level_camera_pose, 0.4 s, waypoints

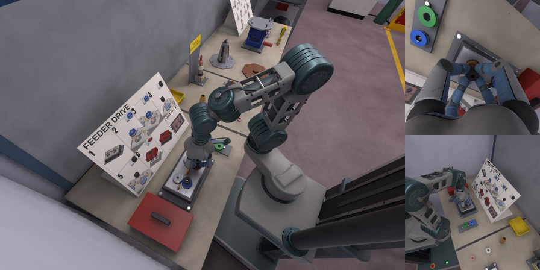R 28 657 329, 0 100 0, -64 -1 -77, 21, tips 0 -20 156, 21 0 156, 0 20 157, -19 0 157. Base. Camera 1529, 6 82 57, 100 -7 0
R507664332500600500436499423021t500500500i500500500m500500500r500500500 B500500500

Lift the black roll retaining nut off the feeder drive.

R507664332500600500520500402006t500524485i463500473m500461472r539500472
